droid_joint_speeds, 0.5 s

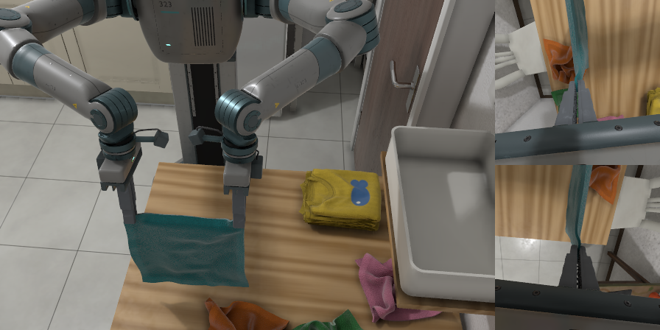R joints 109 17 -106 78 99 -79 -27, 738 -75 311, 21 -2 -98, 98 -7 21, 3. L joints 111 25 -109 78 102 -76 -44, 754 160 323, 21 -2 -98, -98 7 -21, 4. Torso joints 726. Base. Camera 1388 198 1184, -68 -2 -74, -2 100 -1

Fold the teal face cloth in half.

[-0.04, 0.03, -0.03, 0.10, -0.08, 0.08, 0.09, 0.98, -0.05, 0.04, -0.03, 0.12, -0.10, 0.10, 0.10, 0.95, 0.000, 0.000, 0.000, 0.000]
